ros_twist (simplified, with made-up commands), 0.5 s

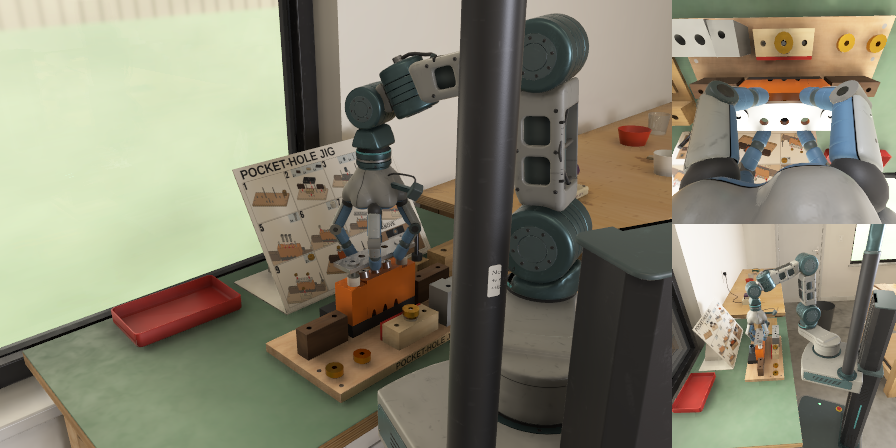R 427 84 135, -1 0 -100, 39 92 -1, 62, tips 0 -40 157, 41 0 157, 0 41 157, -41 0 157. Base. Camera -545 454 609, 89 -27 -37, -31 -95 -4

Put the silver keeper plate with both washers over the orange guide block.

twist: {linear: {x: 0.001, y: 0.000, z: -0.022}, angular: {x: 0.00, y: 0.00, z: 0.00}}
gripper: {position: 0.047}
thumb: {thumb_x: 0.000, thumb_y: 0.000, thumb_z: 0.000}
index: {index_x: 0.000, index_y: 0.000, index_z: 0.000}
middle: {middle_x: 0.000, middle_y: 0.000, middle_z: 0.000}
ring: {ring_x: 0.000, ring_y: 0.000, ring_z: 0.000}
cmd_vel: {linear: {x: 0.000, y: 0.000}, angular: {z: 0.000}}
